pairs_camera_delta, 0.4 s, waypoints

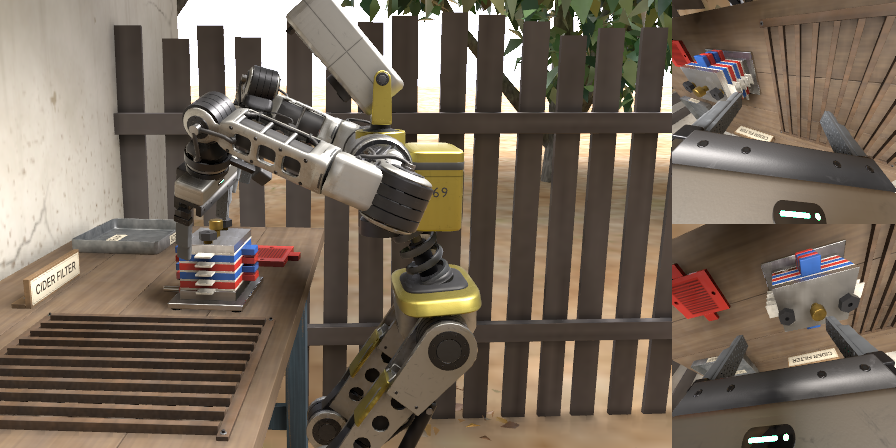R -202 -88 1502, -26 94 23, -11 21 -97, 110. L -211 11 1157, -15 78 61, -37 53 -77, 110. Base. Camera 461, 0 -98 -21

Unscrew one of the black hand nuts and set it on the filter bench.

R: position x=+0 y=+0 z=+0 | L: position x=-35 y=-19 z=+89 rotation rx=-0.7 ry=+24.6 rz=+13.2 | base forward=+0 left=+0 turn_left=+0.0
